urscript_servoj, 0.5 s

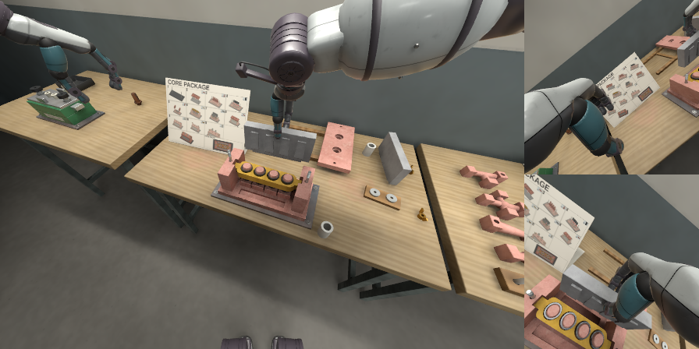R joints 142 35 -114 118 74 -76 100, 672 -55 272, -13 3 -99, 96 -26 -13, 24, tips 22 36 153, 29 81 154, 6 81 155. L joints 141 77 -103 99 103 -64 -8, 708 462 382, -1 -1 -100, -87 49 0, 69, tips 21 -13 153, 29 -103 155, 6 -103 155. Torso joints 446. Base. Head 0 51. Camera 210 1 615, 63 0 -78, 0 -100 0
servoj([2.4713, 0.6092, -1.9904, 2.0563, 1.2917, -1.3279, 1.7403]) # right
rq_move(203) # right
set_thumb([0.022, 0.036, 0.153]) # right
set_index([0.029, 0.081, 0.154]) # right
set_middle([0.006, 0.081, 0.155]) # right
servoj([2.4695, 1.3402, -1.7971, 1.7279, 1.7938, -1.1136, -0.1387]) # left
rq_move(106) # left
set_thumb([0.021, -0.013, 0.153]) # left
set_index([0.029, -0.103, 0.155]) # left
set_middle([0.006, -0.103, 0.155]) # left
set_torso([0.446])
set_base([0.000, 0.000, 0.0000])
set_head([-0.0002, 0.8914])

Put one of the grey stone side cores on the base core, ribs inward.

servoj([2.4538, 0.5457, -1.9897, 2.0429, 1.2974, -1.3712, 1.8596]) # right
rq_move(234) # right
set_thumb([0.023, 0.063, 0.144]) # right
set_index([0.029, 0.063, 0.148]) # right
set_middle([0.007, 0.070, 0.150]) # right
servoj([2.4680, 1.3444, -1.7977, 1.7293, 1.7955, -1.1110, -0.1417]) # left
rq_move(107) # left
